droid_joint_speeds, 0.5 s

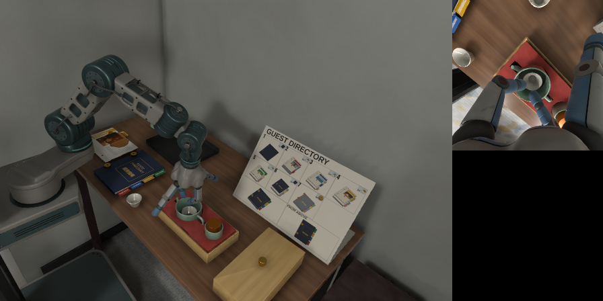R joints -20 82 33 90 -7 62 31, 427 -293 890, 0 11 -99, 4 -99 -11, 15, tips 0 -17 157, 124 0 138, 0 17 157, -124 0 138. Torso joints 568. Base. Camera -27 -922 1651, 57 58 -59, 75 -66 7

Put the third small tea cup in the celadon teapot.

[-0.11, 0.32, -0.23, 0.45, -0.16, 0.05, -0.05, 0.85, 0.000, 0.000, 0.000, 0.000, 0.000, 0.000, 0.000, 0.000, 0.000, 0.000, 0.000, 0.000, 0.000, 0.000, 0.000, 0.000]
